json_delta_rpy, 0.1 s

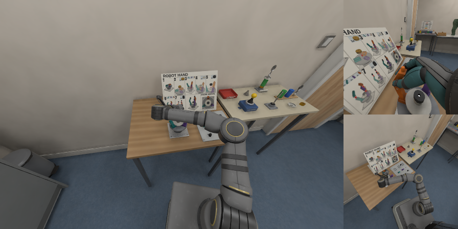R 552 223 148, 70 16 -69, 28 -96 6, 14, tips 13 28 106, 19 54 107, 3 54 109. Base. Head 9 46. Camera 20 172 635, 69 11 -72, 15 -99 0

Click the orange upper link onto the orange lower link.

{"arm": {"position": {"x": -0.1, "y": 0.4, "z": -0.8}, "grip": 0.00}}
